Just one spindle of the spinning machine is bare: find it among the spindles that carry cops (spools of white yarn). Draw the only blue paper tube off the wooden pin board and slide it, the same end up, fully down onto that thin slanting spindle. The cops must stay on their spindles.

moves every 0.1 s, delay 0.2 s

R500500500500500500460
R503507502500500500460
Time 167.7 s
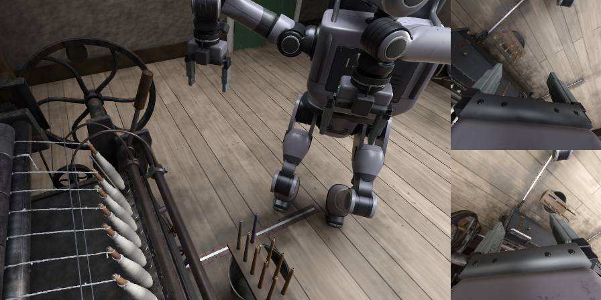C543 R488605432499600499595500468094e490562503 L570601373500600500595500468094e639558390

R507517505500500500460
R512531508
R516541511499500500460
R518543511499500500474e493540511
R517539509499499500500e500516511
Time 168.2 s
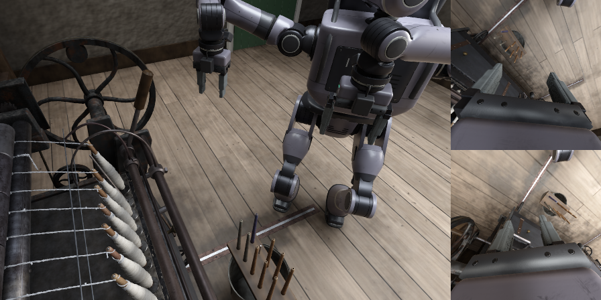C543 R491615434499600499595501467054e489568505 L570601373500600500595500468094e639558390

R515535509e506491512
R516538511e507485511
R518545512499500500500e506488508
R519548508496500501500
R519548502492499502500
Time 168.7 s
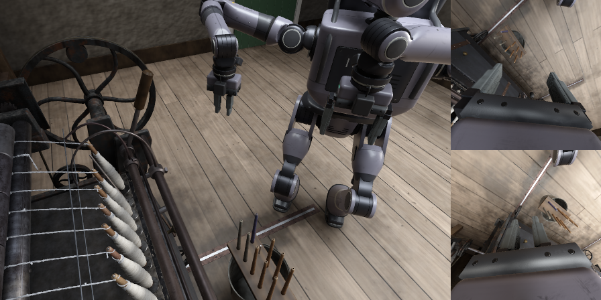C543 R501638440499600498595500468028e489574512 L570601373500600500595500469094e639559390

R518547495488498502500
R517545489484498503500
R515539485482498503500
R515535482481497503500
R513531481482497504500
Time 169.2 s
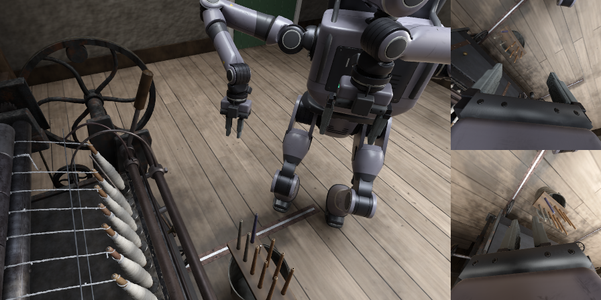C543 R510662437495597475596498471028e488578510 L570601373500600500595500468094e639558390

R512529481482497504500
R510526480481497504500
R509525480481497504500
R509524480482498504500
R509523480482498504500
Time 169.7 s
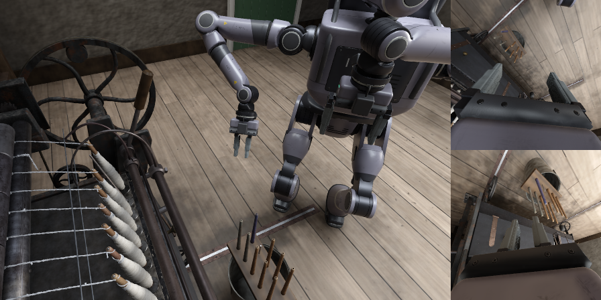C543 R516678427491583445597495477028e485593507 L570601373500600500595500469094e639558390

R509523480481497504500
R509522480481497504500
R510522480481497504500
R510522481481497504500
R510522481482497504500
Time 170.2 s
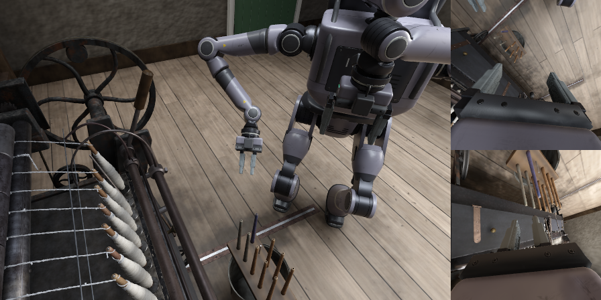C543 R521690417490561421599495484028e489615505 L570601373500600500595500469094e639558390

R510521482482498504500e521541497
R510521482482498504500e523541494
R511522482481497504500e525540491
R510521483482497504500
R511519485483497504500
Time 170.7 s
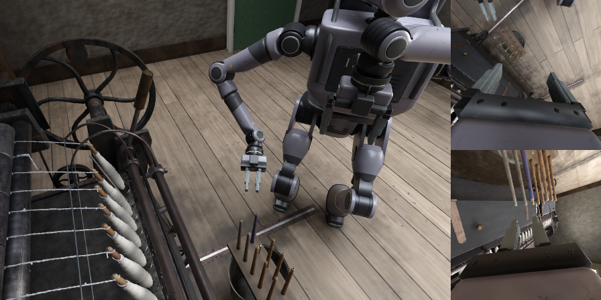C543 R526701409491535407599497489028e497633504 L570601373500600500595500469094e639558390

R509516488487498503500
R507513490490498502500
R504508494494499501500
hold
hold
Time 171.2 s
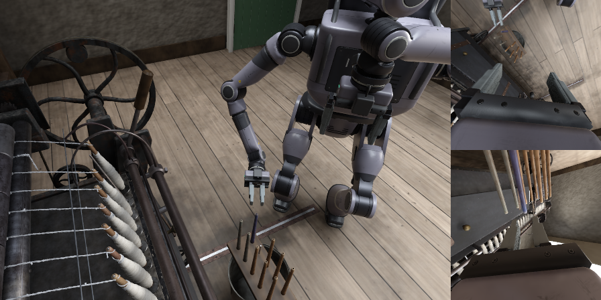C543 R531710402494509401600500494028e510649496 L570601373500600500595500469094e639559390

hold
R498503493500500500494
R498506484
R498508478
R498508478
